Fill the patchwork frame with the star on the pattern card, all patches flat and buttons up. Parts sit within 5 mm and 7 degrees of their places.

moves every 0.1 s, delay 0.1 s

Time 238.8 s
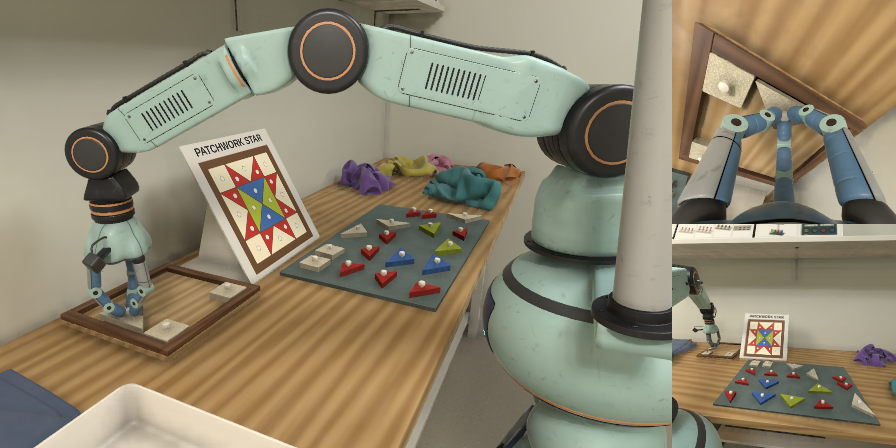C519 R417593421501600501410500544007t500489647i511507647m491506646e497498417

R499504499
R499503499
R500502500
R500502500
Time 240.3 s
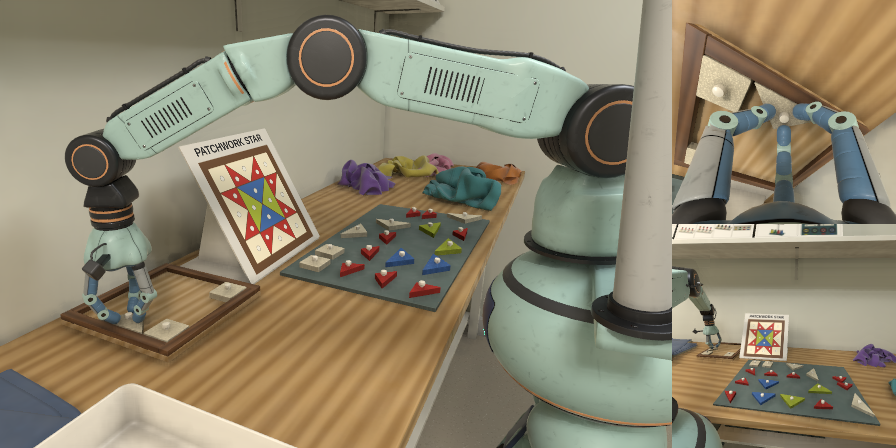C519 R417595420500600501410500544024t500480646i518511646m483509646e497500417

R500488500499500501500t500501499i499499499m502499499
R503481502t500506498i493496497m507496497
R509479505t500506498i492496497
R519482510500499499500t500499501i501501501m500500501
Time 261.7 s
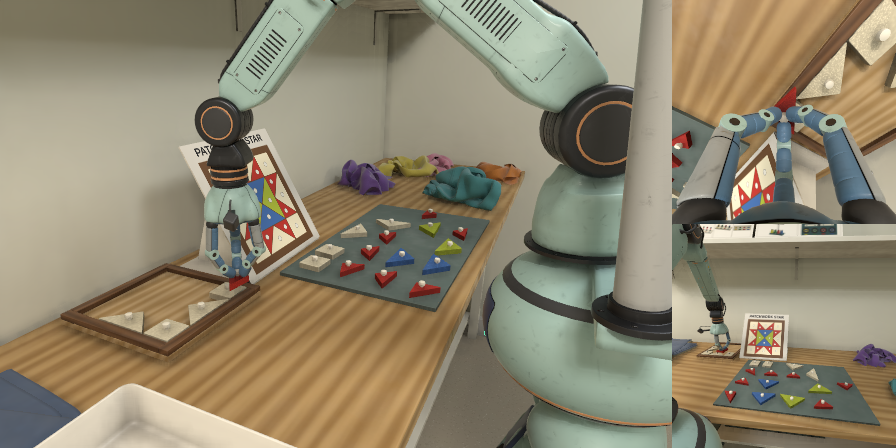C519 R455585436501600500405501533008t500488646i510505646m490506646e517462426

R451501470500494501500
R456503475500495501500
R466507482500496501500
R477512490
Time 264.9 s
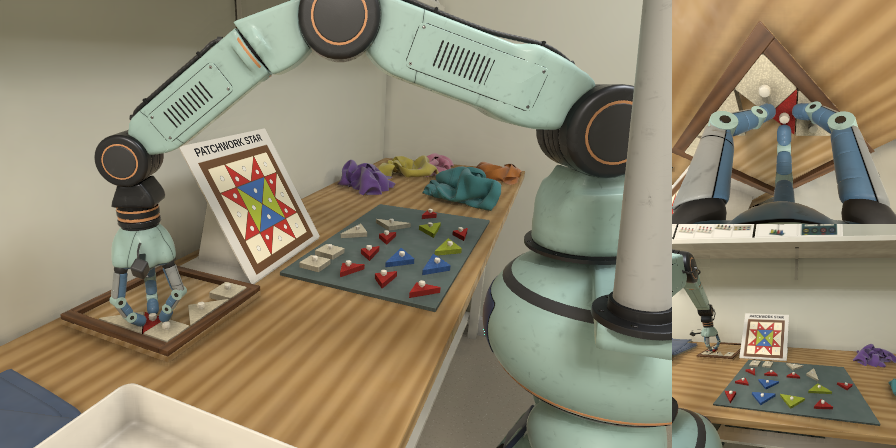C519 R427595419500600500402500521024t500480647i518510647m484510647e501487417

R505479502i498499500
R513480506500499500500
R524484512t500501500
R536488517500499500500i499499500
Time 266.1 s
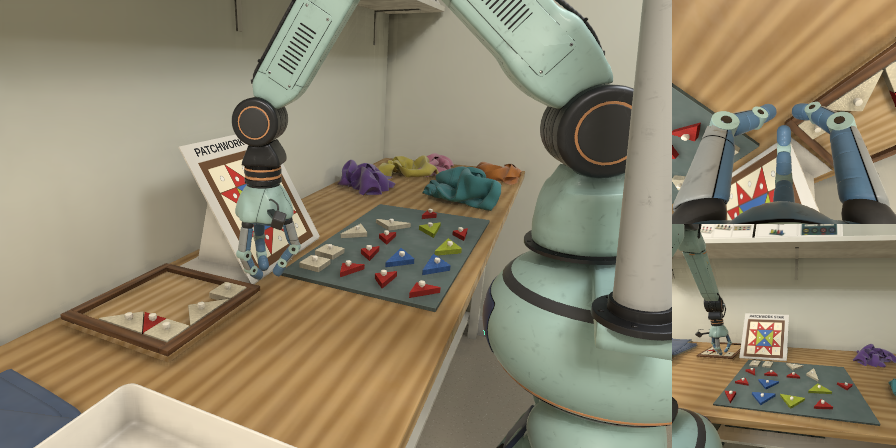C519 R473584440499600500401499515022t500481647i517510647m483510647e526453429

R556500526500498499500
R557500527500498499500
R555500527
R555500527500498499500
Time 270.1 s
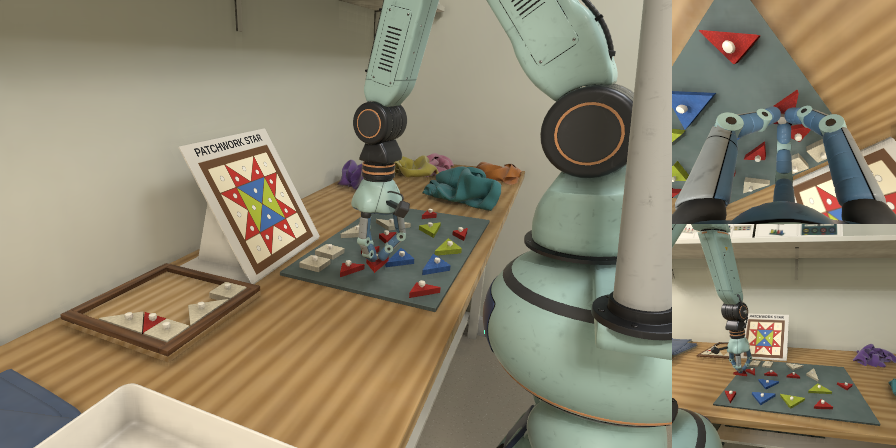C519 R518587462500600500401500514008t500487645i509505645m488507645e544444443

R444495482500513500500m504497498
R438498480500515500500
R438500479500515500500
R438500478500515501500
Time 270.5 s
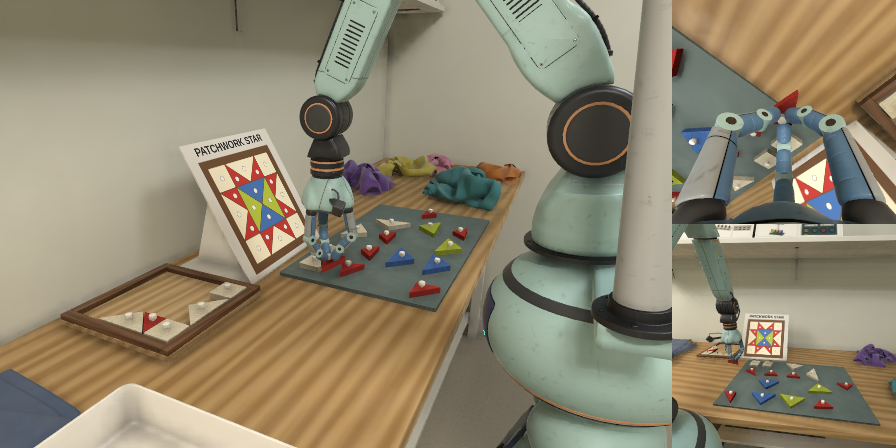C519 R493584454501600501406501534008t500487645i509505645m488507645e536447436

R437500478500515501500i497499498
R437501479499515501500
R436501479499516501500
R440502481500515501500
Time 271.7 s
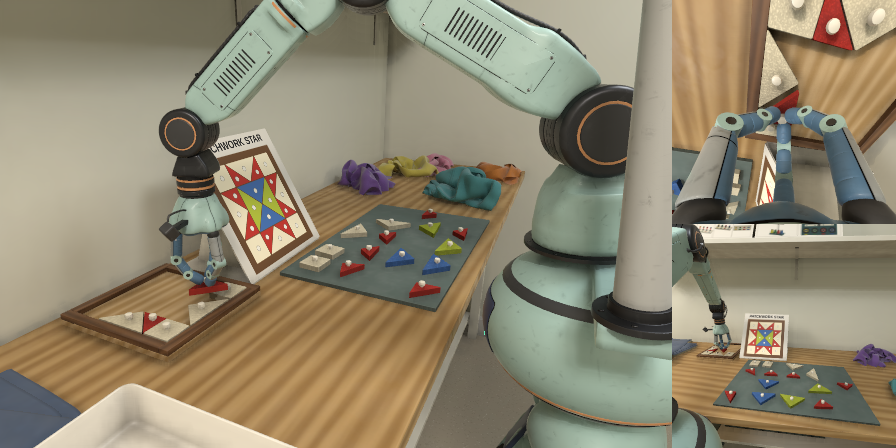C519 R444589439500600500428500569008t500487645i509505645m488507645e510471427

R499504500500503501500
R497508500500506501500
R498510500500505500500
R499510500
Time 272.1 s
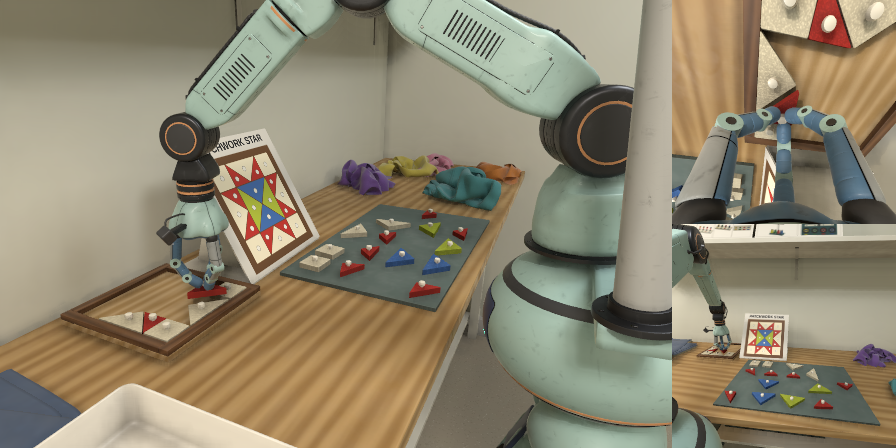C519 R443591439500600500432500573008t500487645i509505645m488507645e509472427

R501509500
R502507500
R503505499
R503504499
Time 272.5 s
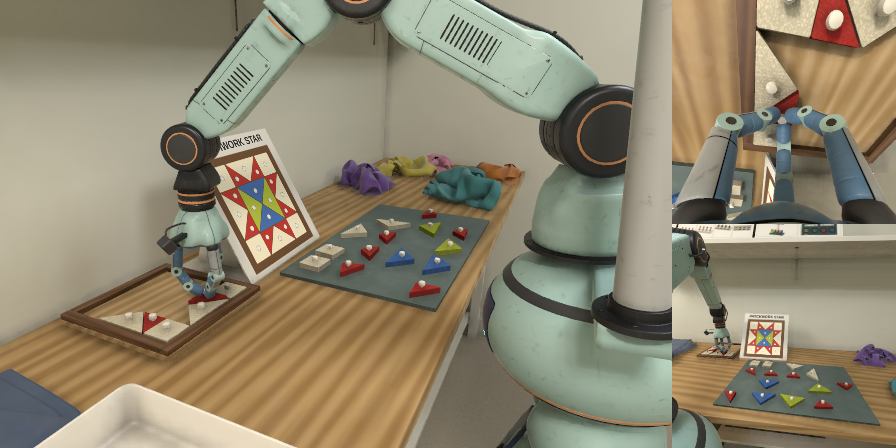C519 R443594439500600500432500573008t500487645i509505645m488507645e508475427

R502503500
R501503500
Rt500504498
hold
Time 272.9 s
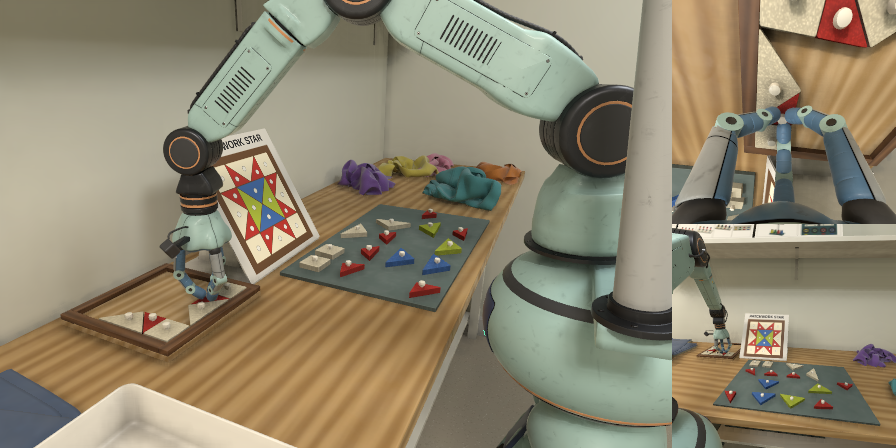C519 R444596438500600500432500573008t500487645i509505645m488507645e508475427

hold
Rt500501499i499499499m502499499
Rt500499500i500499500m500499500
Rt500498500i502501500m498501500
Rt500497500i503502500m497501500
Rm498501500
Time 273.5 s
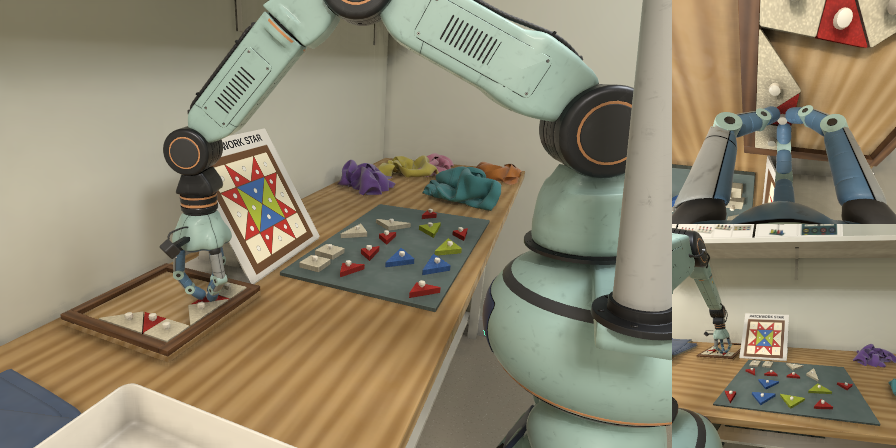C519 R444596438500600500432500573011t500486645i510506645m487507645e508475427

Rt500499500
R500495500t500499500i503501500
R500487500
R503481502t500498501i503501501m499501501
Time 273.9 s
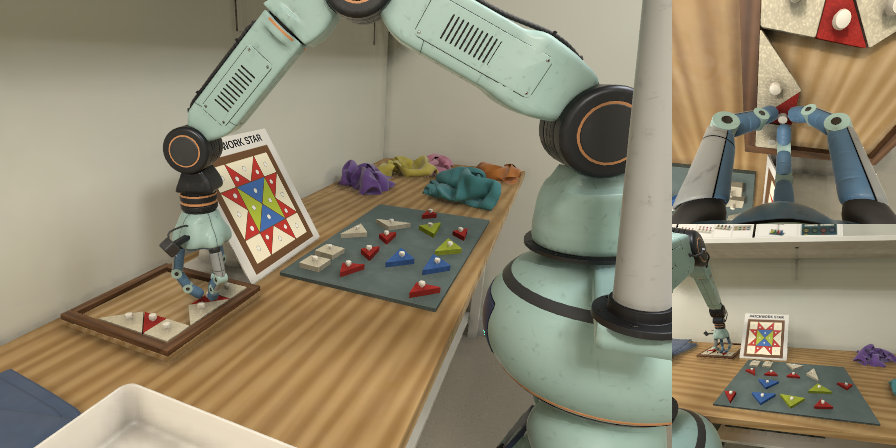C519 R444594438500600500432500573016t500484645i513507645m486508645e508474427

R509480506500499500500i502502501m498501501
R519482513500497500500t500498501i502502501
R529486521499496500500t500499501i502501501
R539491529499494500500
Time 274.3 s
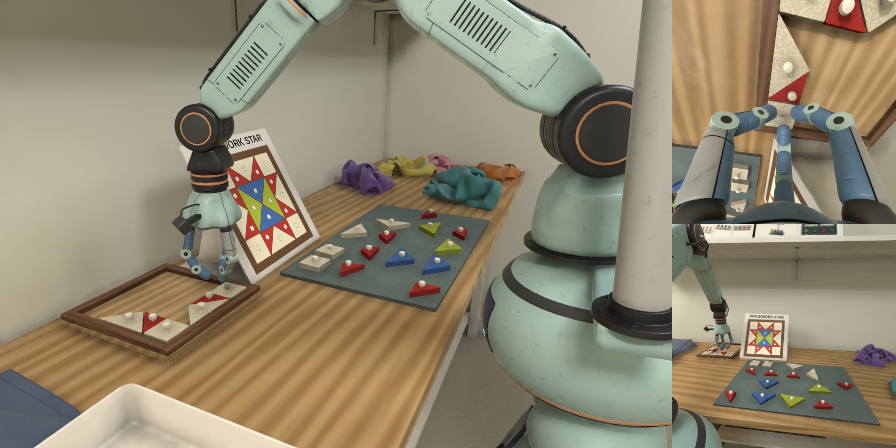C519 R450586442499600500430499571020t500482646i515509646m485509646e513467428

R546496537500493500500
R549499543500492499500
R548500546500492499500
R545501548500492499500
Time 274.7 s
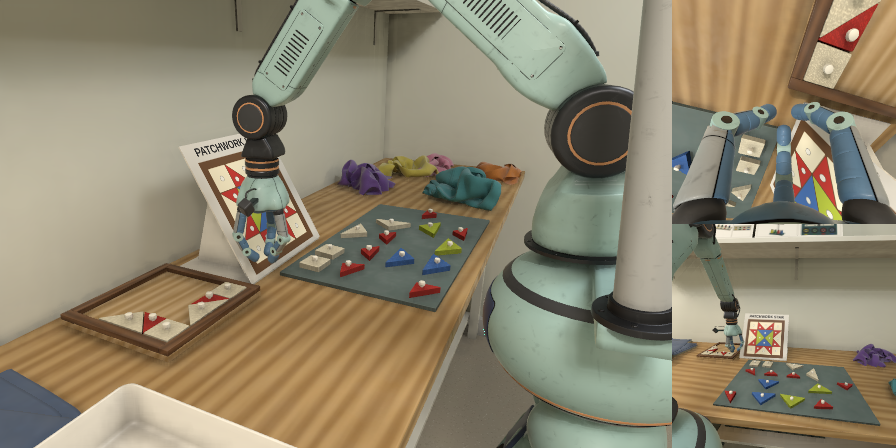C519 R470585458499600499423500563021t500481647i516509646m484509646e523458436

R544501549501492499500
R542500551501492499500
R540500552500492499500
R539501553500492500500
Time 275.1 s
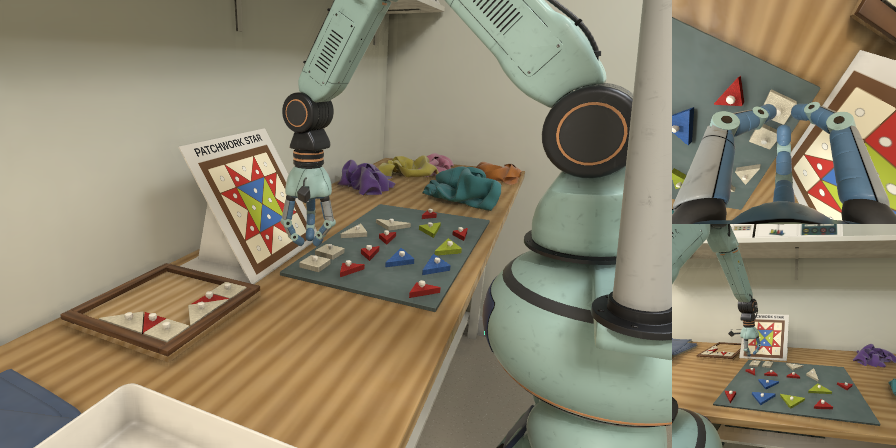C519 R489585479499600499416500554021t500481647i516509646m484509646e532454447

R539501555501492500500
R539501555501492499500
R538501554501492499500
R537500554501492499500
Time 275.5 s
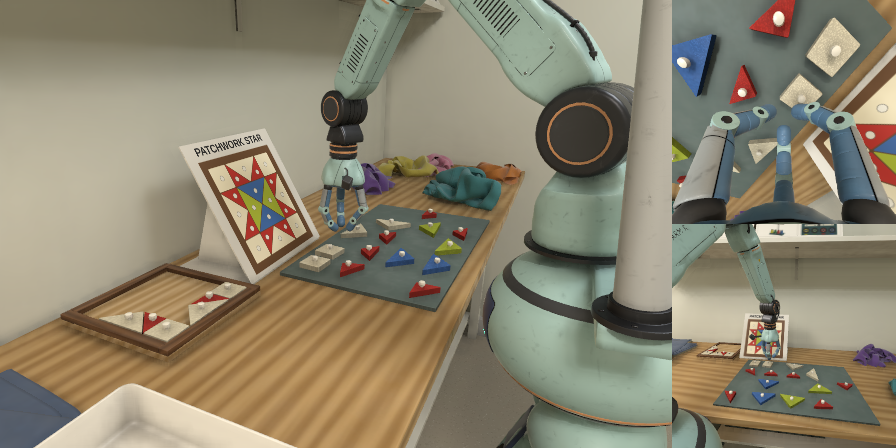C519 R507585502499600499410499543021t500481647i516509646m484509646e541454459

R538500556501491499500
R538501555500491500500
R538501554500492500500
R536501549501493499500
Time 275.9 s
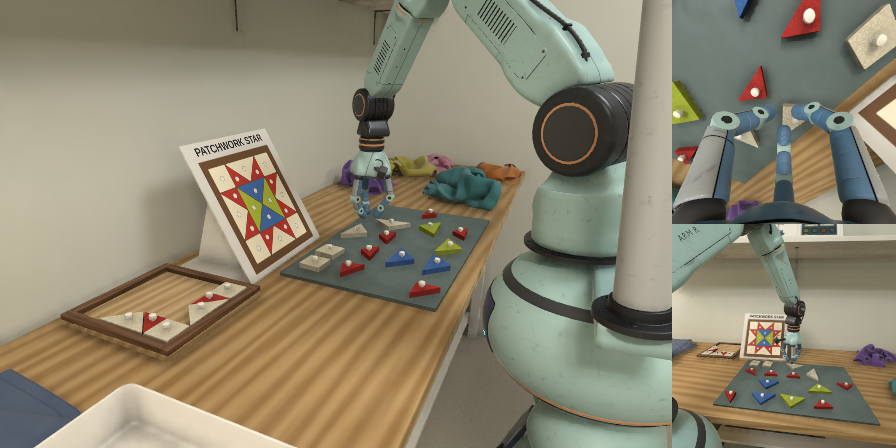C519 R524585526499600499405499531021t500481647i516509646m484509646e549458471

R532502543501494499500
R525505533501495500500
R517511521501496500500
R509511510
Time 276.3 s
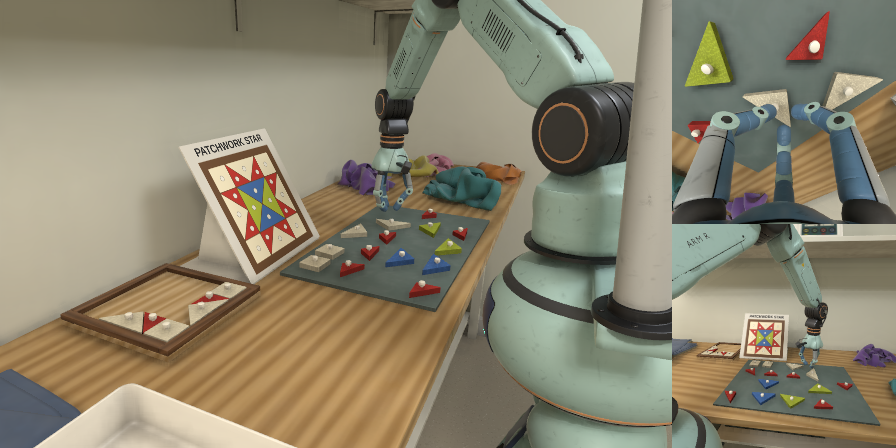C519 R538587543499600499402499522021t500481647i516509646m484509646e556464481

R503506504
hold
hold
R500505500
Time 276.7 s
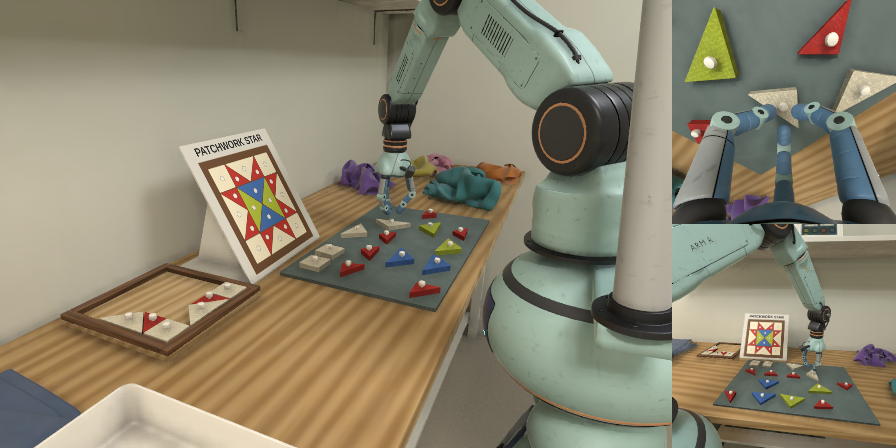C519 R539589544499600500402499521021t500481647i516509646m484509646e557467483

R500512500
R500514500
R500513499
R500509499
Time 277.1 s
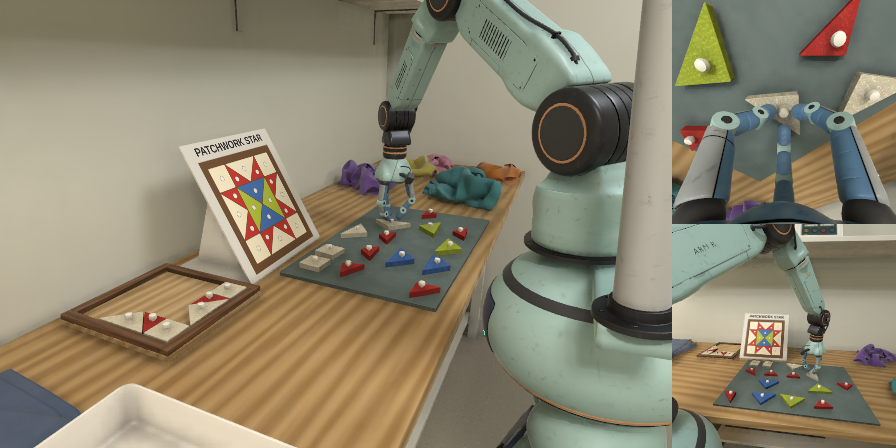C519 R539594544499600500402499521021t500481647i516509646m484509646e557469485

R500506500
hold
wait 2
Rt500505500i496498500m504498500
hold
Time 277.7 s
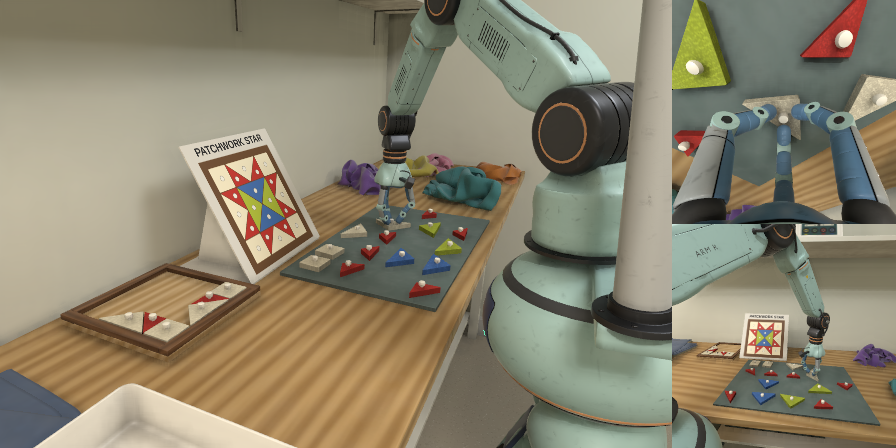C519 R539596544499600500402499521021t500481647i516509646m484509646e556471486

Rt500505500i496498500
Rt500505500i496498500m504498500
Rt500505500i496498500m504498500
Rt500500499i496498500
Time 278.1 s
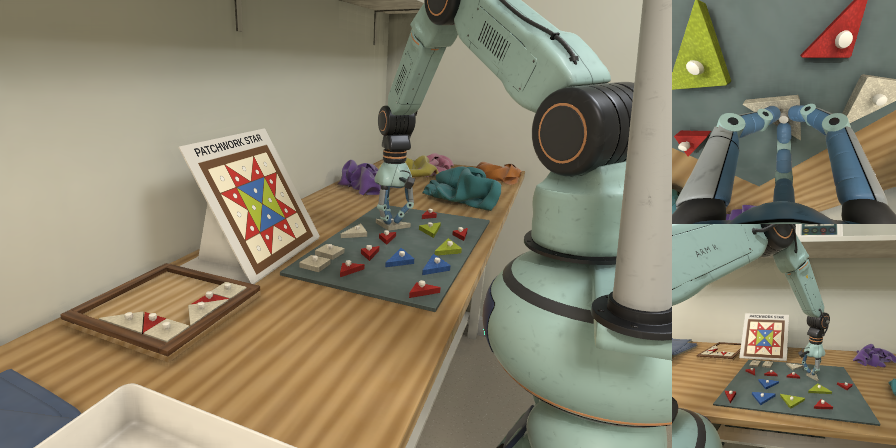C519 R539596544499600500402499521011t500487647i512507646m488507646e556471486

Rt500502499i499499499m501499499
R499501500t500505497i495497497m505497497
R499499500t500508497i493496496m507496496
R500492500
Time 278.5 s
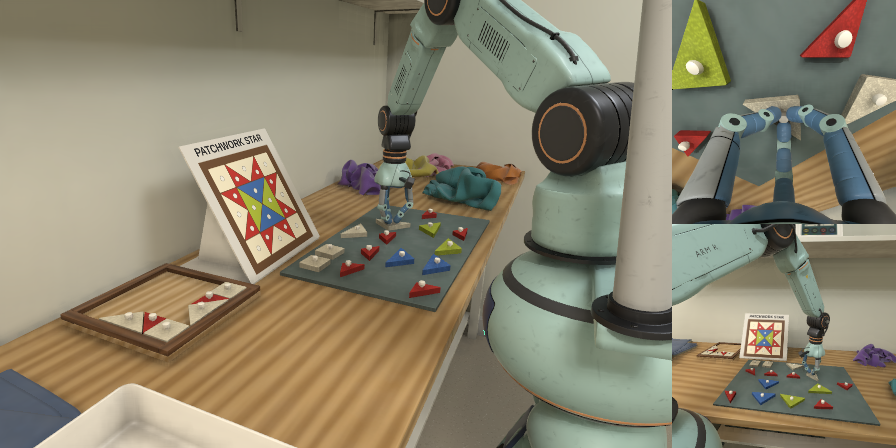C519 R539596544499600500402499521009t500488647i510506646m489506647e556471486

R500484499500500499500
R498480494m507495496
R494480487
R489483474
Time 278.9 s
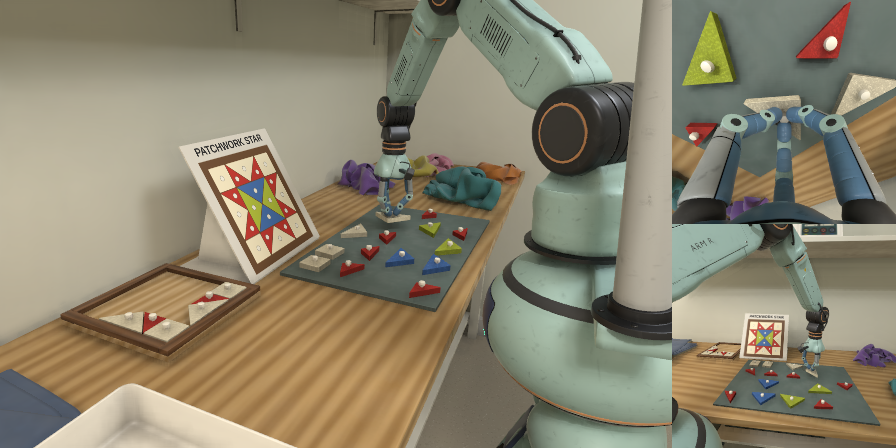C519 R538589542500600500402500521008t500489647i510506646m489507646e557467483

R485487462500501500500
R480492451
R476496443500501500500
R473498441
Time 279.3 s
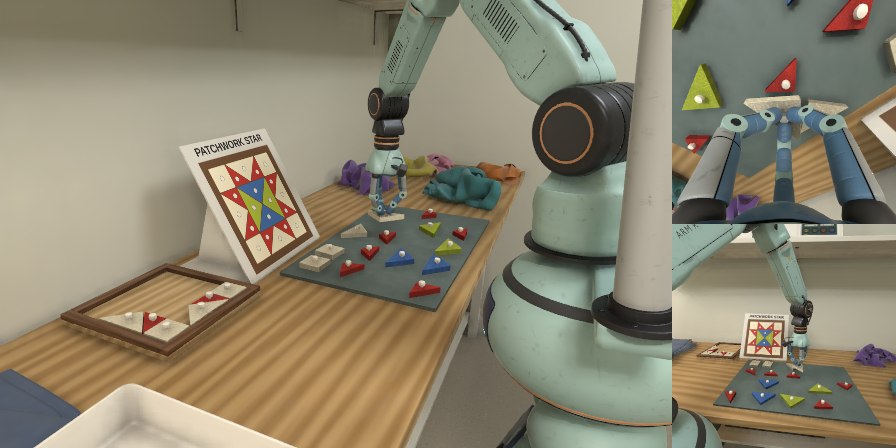C519 R530585525500600501403500522008t500489647i510506646m489507646e554458473

R472499442499501500500
R472500444
R470500442499501500500
R469500444
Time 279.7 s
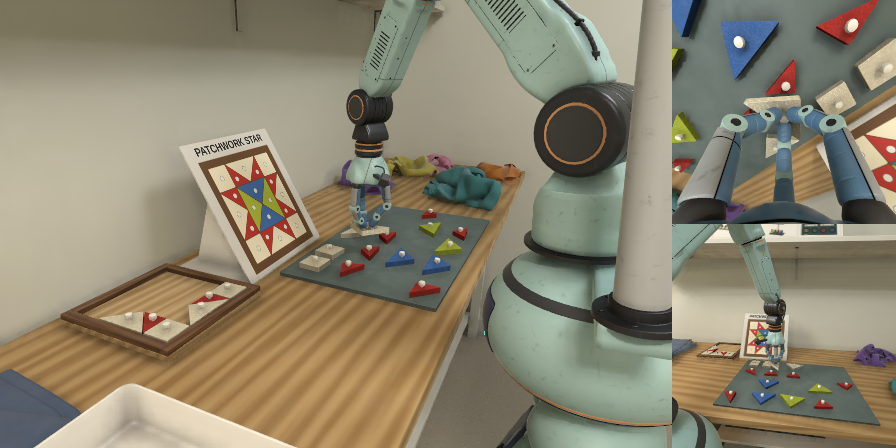C519 R518584500501600501403500524008t500489647i510506646m489507646e547451460

R467500444499501501500
R466500446
R464500447499501500500
R462501449500501500500
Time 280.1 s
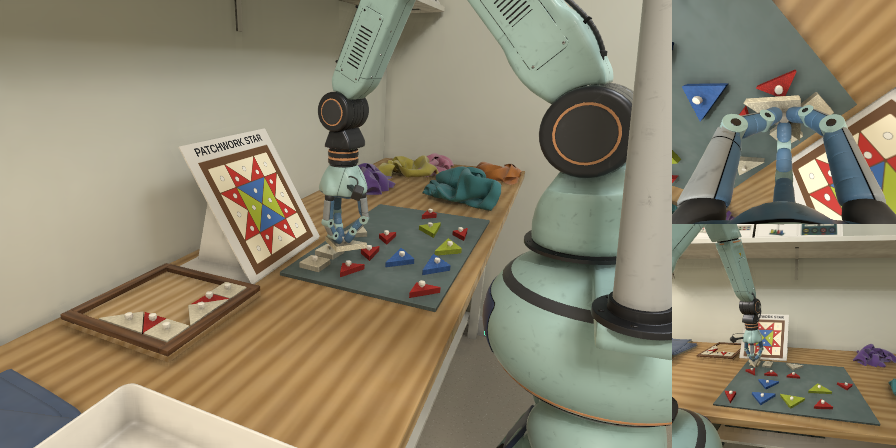C519 R503584476500600501403500525008t500489647i510506646m489506646e540448448

R460501450
R458500452499501501500
R455500454
R450500458499501501500
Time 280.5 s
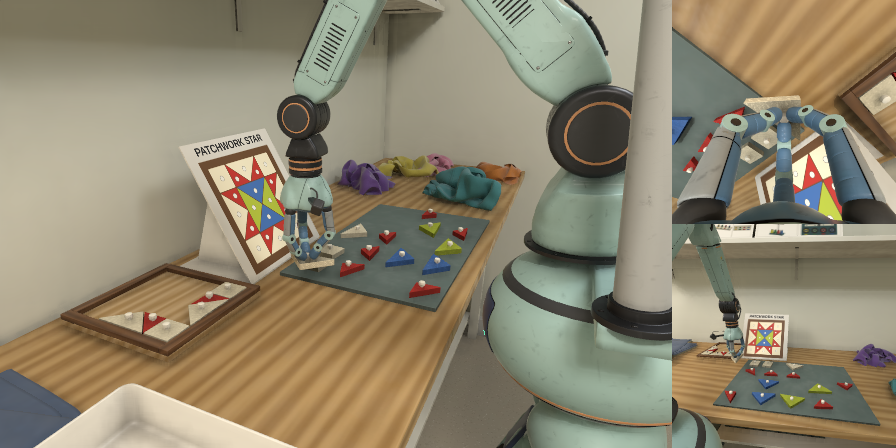C519 R485584455500600501404500527008t500489647i510506646m489506646e532450437

R446501463499501500500
R443501473499501500500
R440501483499501501500
R440500500500501501500
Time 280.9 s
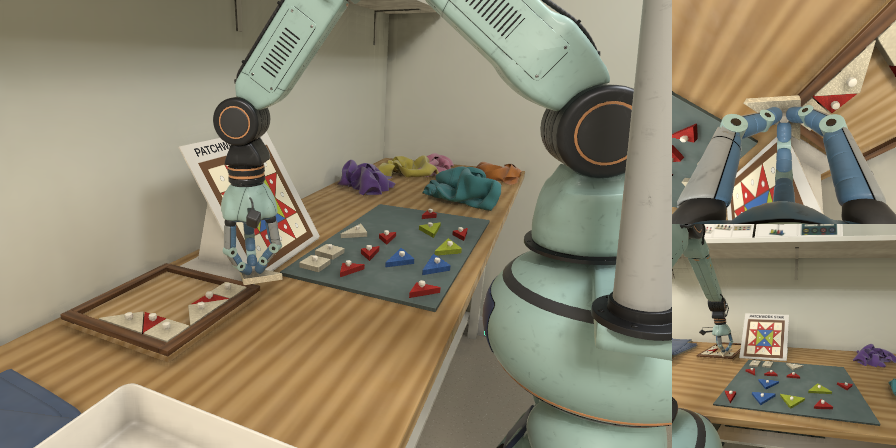C519 R461585441501600500404501528008t500489647i510506646m489506646e521458429

R442501516500501501500
R453503528
R465505533500501501500
R479509528
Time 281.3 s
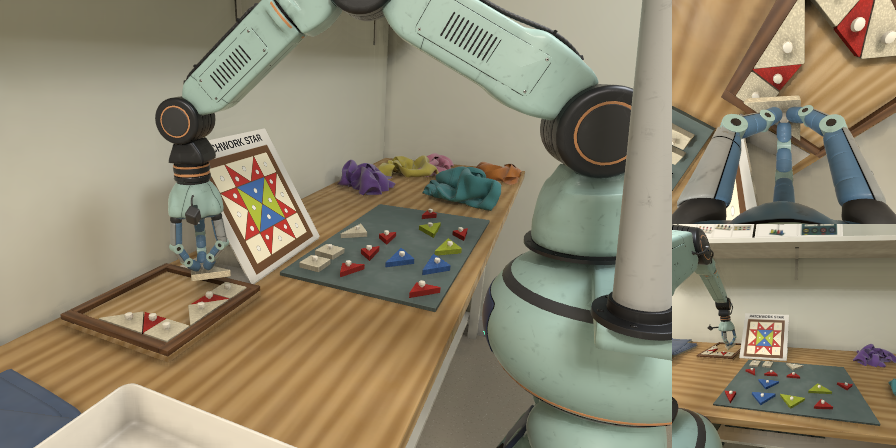C519 R439585449501600500404501529008t500489647i510506646m489506646e510473431

R489512518
R495508509
R499503503
hold
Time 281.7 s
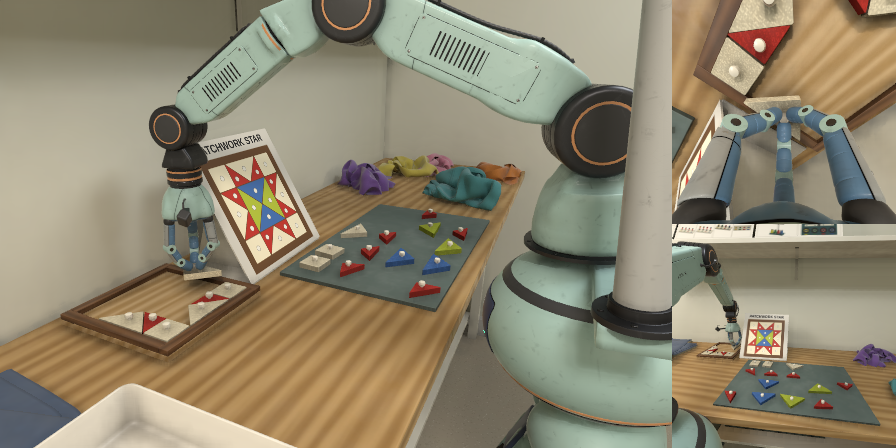C519 R434589455501600500405501530008t500489647i510506646m489506646e506482435

hold
R500503500500498500500
R500507500500496500500
R500509500
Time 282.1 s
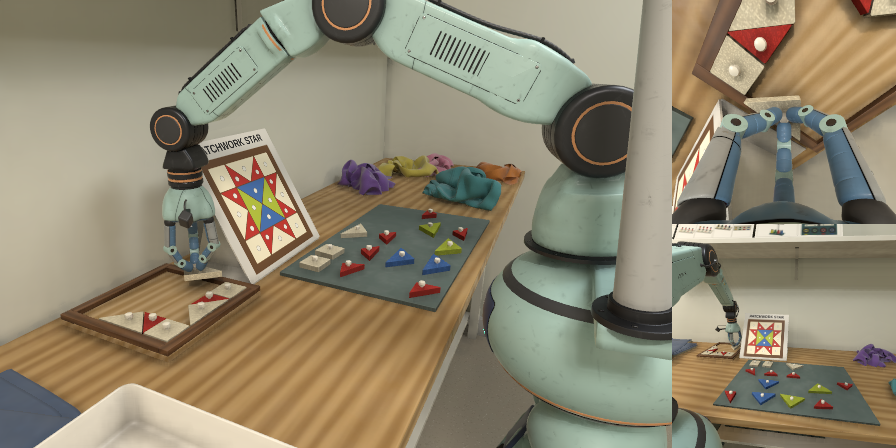C519 R434590455500600500404500528008t500489647i510506646m489506646e506482435

R501510500
R501509501
R501507501
R500505501
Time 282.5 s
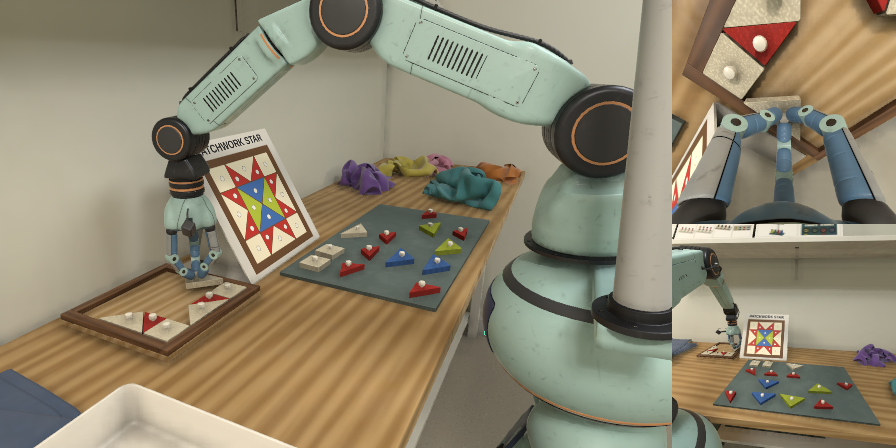C519 R435594456500600500404500526008t500489647i510506646m489506646e505484436

R501504501
R501503501
R500502501
R500502500t500505498
